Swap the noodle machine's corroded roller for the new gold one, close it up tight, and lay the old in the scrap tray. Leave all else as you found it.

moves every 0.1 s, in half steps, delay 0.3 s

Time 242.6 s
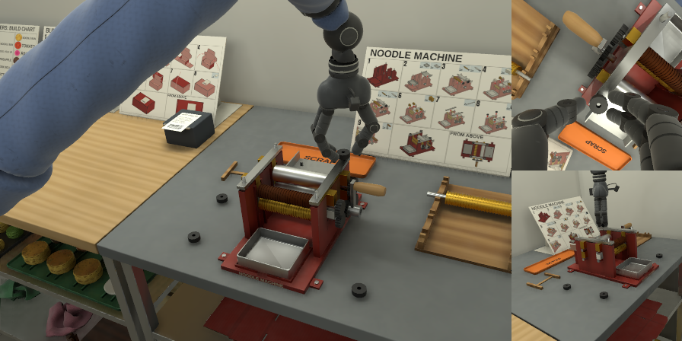C531 R535639493500600500400500503029t500473676i515525678m485525678e497507396

R497496500500436500500t500501500i500500501m500500501e483478527
R497496500500410500500t500505498i500496499m500495498
R499496498500402500500t500514494i500489496m500489495
R499496498500402500500t500521491i500484493m500483493
R499494498502402499500t500519492i500486494
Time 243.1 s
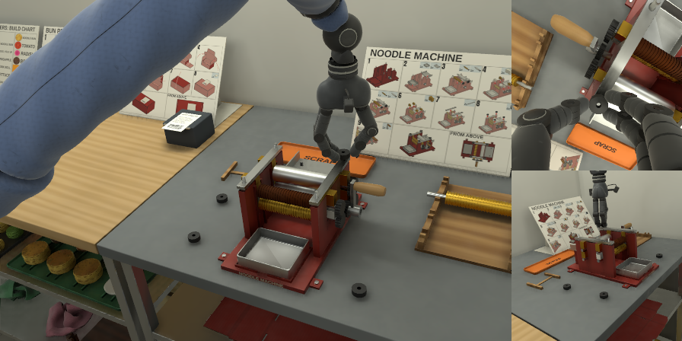C531 R535639494500600500400500499021t500477676i515522678m485521678e499509396

R497494500502402499500t500520492i500485495m500483494
R496492498502402499500
R498494497502402499500e468470541
R498494497502402499500t500519492i500486495
R498494497500402500500t500518493i500487495m500484494
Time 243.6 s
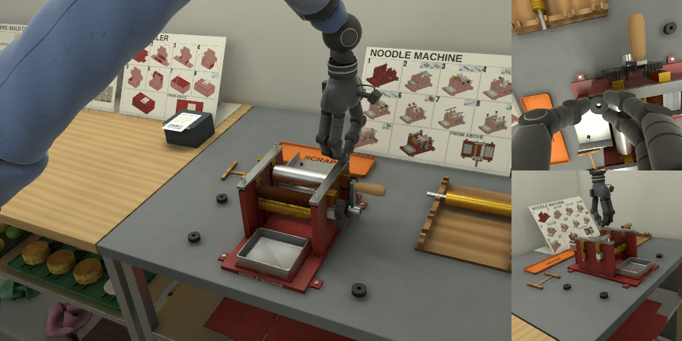C531 R535639494500600500431500428016t500480675i515519677m485519677e491499403

R499494498500402500500t500517493i500488495m500486494
R498494497502402499500t500516494i500489496m500486495
R498494497502402499500t500515494m500487495
R498494497502404499500i500490496
R498494497502404499500t500514494
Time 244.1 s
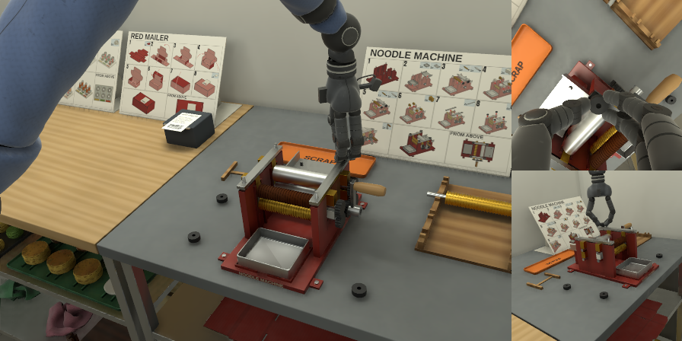C531 R534639494500600499522499402016t500480675i515519677m485519677e480490413

R498492497500402500500i500491497m500488496
R498494497500402500500
R498488497500428500500
R499480498503468500500e499500506
R499476498503492500500e514504485
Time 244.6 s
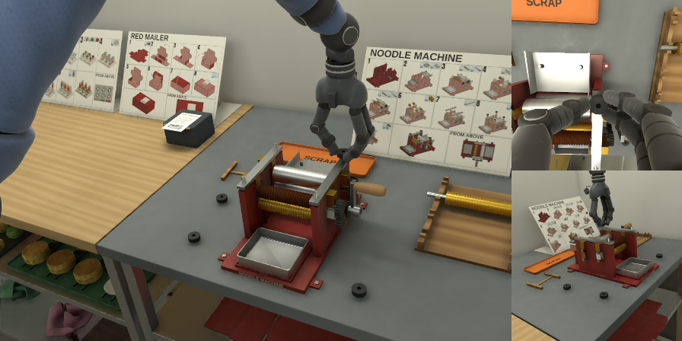C531 R534639494500600499586500448016t500480675i515519677m485519677e470484423

R498478497e519508482
R498484497t500511496i500492497m500490496e516510491
Rt500508497i500494498m500492497e513512501
hold
hold
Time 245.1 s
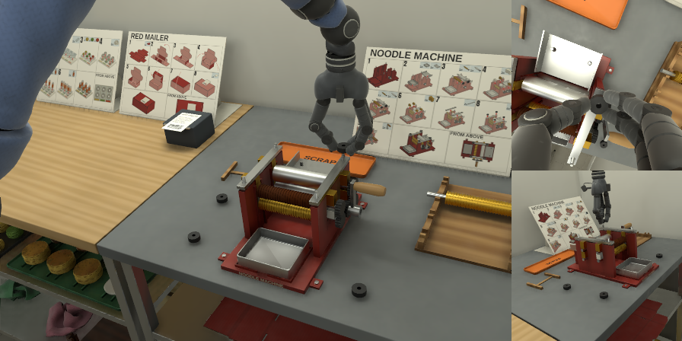C531 R534635494500600500598500479016t500480675i515519677m485519678e467481424

R494494499500502500500t500509497m500491497
R480480502500512500500e520510480
R458468510500522500500e534512451
R422470522500536500500t500510496i500493497e554526431
R392482531500546500500t500512496i500491497m500489496e574550432
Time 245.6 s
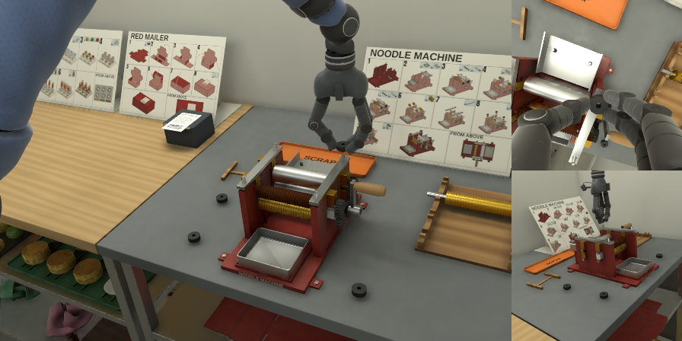C531 R533635494500600500597500477017t500479675i515519677m485519678e467481423

R375492538498552501500t500514495m500488496e581568452
R372502541498554501500t500514494i500490496m500487495e558558488
R370512542498556501500
R369520540498556501500t500513495
R370526539498554501500
